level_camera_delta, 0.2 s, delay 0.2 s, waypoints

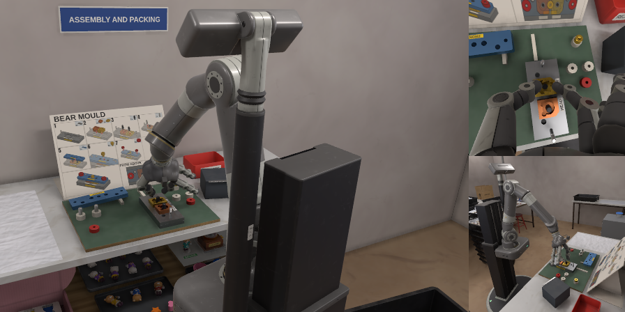R -207 725 1432, -12 85 51, 94 -6 33, 19, tips 0 -22 175, 30 122 160, 0 20 178, -30 120 161. Base. Camera 812, 2 38 92, 100 -6 0

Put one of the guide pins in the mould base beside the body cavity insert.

R450480480501490500503t500498500i500503498m500501500r500505496 B500500500
